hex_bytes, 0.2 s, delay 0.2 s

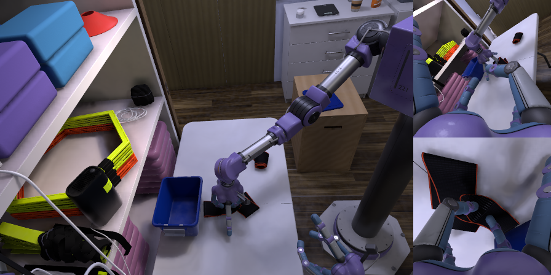R -70 1120 691, -9 100 0, -100 -9 1, 32, tips 0 -25 178, 146 0 158, 0 26 179, -146 0 157. L 193 880 393, -54 9 83, 84 0 55, 30, tips 0 25 179, 146 0 157, 0 -25 179, -146 0 157. Camera 1140, -10 69 71, 99 15 0

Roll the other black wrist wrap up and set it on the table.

800800800800800800D5B8008218078008008008007DC804800800800800800800800800800D8F800800800800800800800800800800800800
